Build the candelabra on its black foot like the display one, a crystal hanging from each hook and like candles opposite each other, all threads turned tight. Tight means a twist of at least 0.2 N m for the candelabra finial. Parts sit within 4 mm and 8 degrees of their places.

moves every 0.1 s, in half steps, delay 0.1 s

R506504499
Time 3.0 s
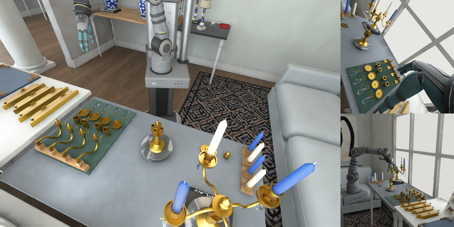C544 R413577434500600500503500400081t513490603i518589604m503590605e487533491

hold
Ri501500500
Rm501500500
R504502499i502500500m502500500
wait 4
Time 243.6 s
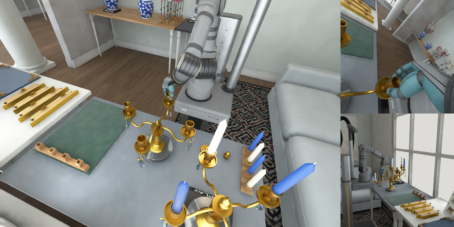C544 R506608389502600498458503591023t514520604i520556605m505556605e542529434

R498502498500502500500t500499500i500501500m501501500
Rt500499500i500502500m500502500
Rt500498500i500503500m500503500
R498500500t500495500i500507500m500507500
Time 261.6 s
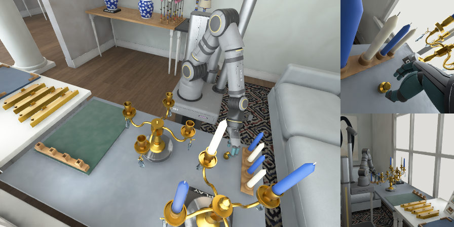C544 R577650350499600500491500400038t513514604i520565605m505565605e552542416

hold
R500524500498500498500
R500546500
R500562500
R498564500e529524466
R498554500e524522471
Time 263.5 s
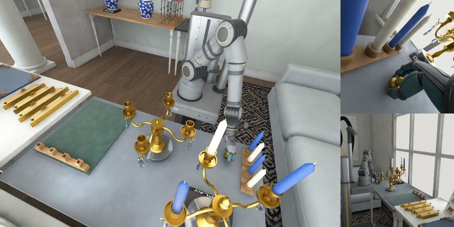C544 R577663350501600500491500400026t513520605i520559605m505557605e558548407

Rt500499500i500496500m500501500
Rm500501500
Ri500496501
Rt500505499i501500500m500498499
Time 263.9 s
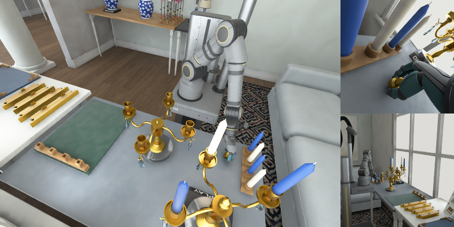C544 R577663350501600500491500400024t513519605i520555605m505557605e558548407

Rt500509498i500499499m500496499
hold
Ri499497499m500496499
R498500500t501507499i499496499m500495499
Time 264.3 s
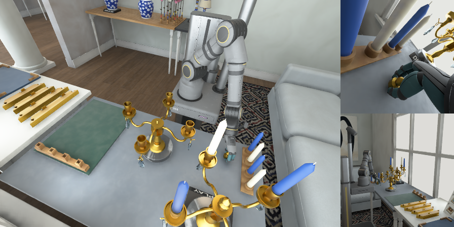C544 R577663350501600500491500400022t513522604i520555605m505556605e558548407

R494480499t501508498m500494498
R491452495t501509498
R481420489t500510498i499496499
R472394482500498500500i499495499
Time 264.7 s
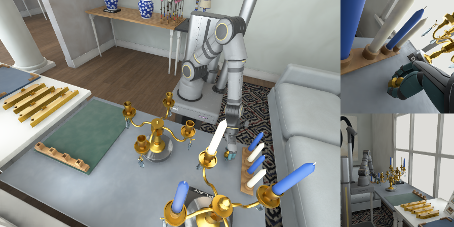C544 R577659349501600500491500400021t513521604i520555605m506556605e557546409

R465378477500496500500t500511498m499494498
R459368474t501513497i500494499m499493498
R458364472500492500500
R455364473500492500500i499494498m500493497
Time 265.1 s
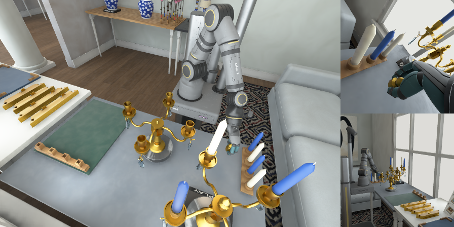C544 R572639346501600499492500400020t513522604i520554605m505556605e547539421

R453364473500488500500
R453364473502488500500
R451364473502486500500
R451364473502484500500
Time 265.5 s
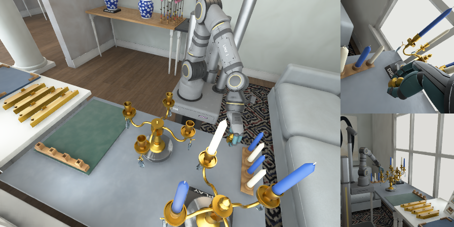C544 R565620342501600499496499400020t513522604i520554605m505555605e539537432

R449364475500480500500
R445364474500480500500
R441366475500478500500
R435368477500476500500
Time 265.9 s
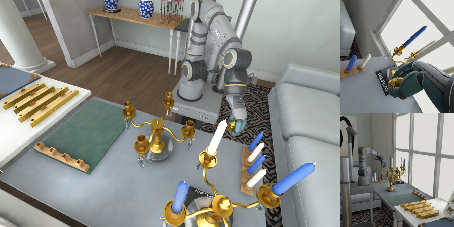C544 R557596337501600500506500400020t513522604i519554605m505555605e535537438

R426372479500474500500
R420376483500472500500
R409386487500472502500
R396398495500470502500t500513497
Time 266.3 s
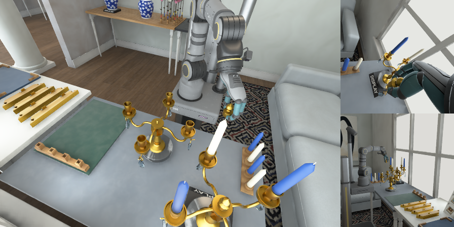C544 R546575334501600500520500402020t513522604i519554605m505555605e534537437

R382420507500468502500
R372446522500466500500
R367484540500466500500
R371516556500466500500
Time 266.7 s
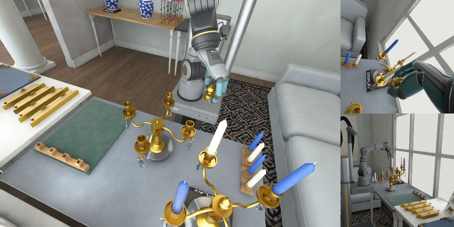C544 R528563335501600500536500407020t513522605i519554605m505555605e534537432

R381548568500464500500
R393570574500464500500
R407592574500462500500
R417606569500462500500
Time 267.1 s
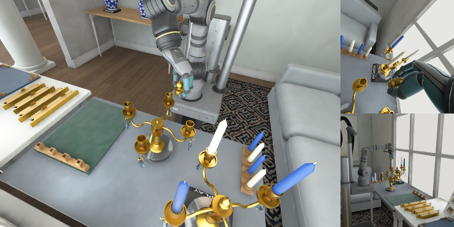C544 R509569345501600500553500415020t513522605i519554605m505555605e533537431

R432618563500462502500
R444626555500462502500
R457634544500462502500e501510448
R467638536500464500500e501514434
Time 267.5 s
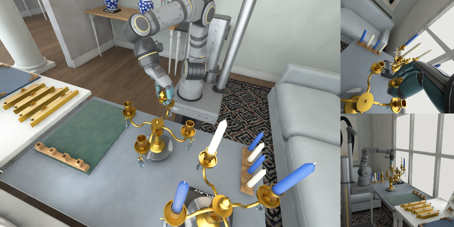C544 R498587355500600500569500428020t513522605i519554605m505555605e532537429

R477628523502470500500
R486612514502476500500
R491576507500484502500
hold
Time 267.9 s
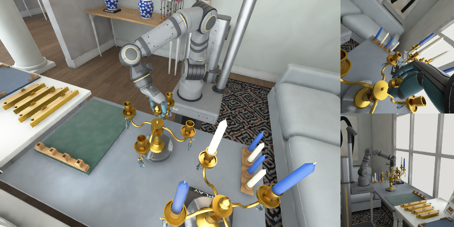C544 R495606359501600501580500440020t513522605i519554605m505555605e532540418

Rt499514496i500495499
hold
hold
hold
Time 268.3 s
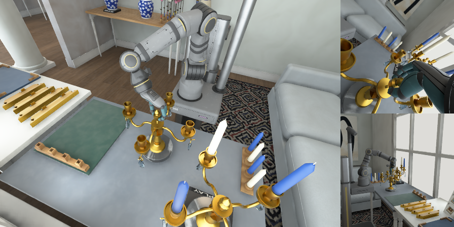C544 R495610359500600500582500442020t512522604i520554605m505556605e531541416

hold
R500502498
R502500498t502513496
hold
hold
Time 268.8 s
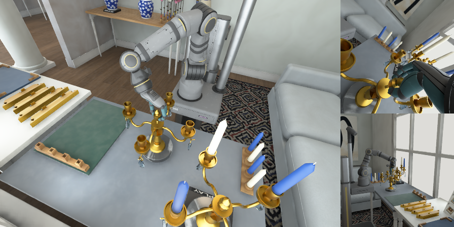C544 R495610359500600500582500442020t512522604i520554605m505556605e531541416

hold
hold
R498514502
R500524502
R500530502
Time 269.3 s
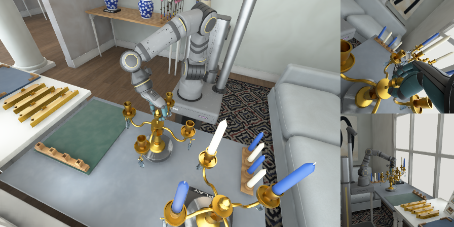C544 R495610359500600500582500442020t512522604i520554605m505556605e531541416

R500528500
R498526500
R498522500
R498516500
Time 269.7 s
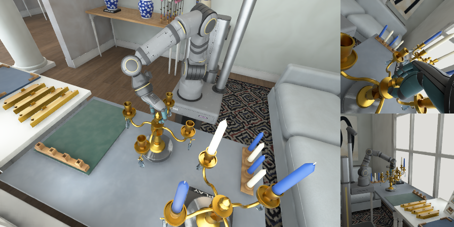C544 R495614359500600500582500442020t512522604i520554605m505556605e531541414

hold
hold
R500504500
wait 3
R498504498
R496504497500508500500
R496504497500542500500
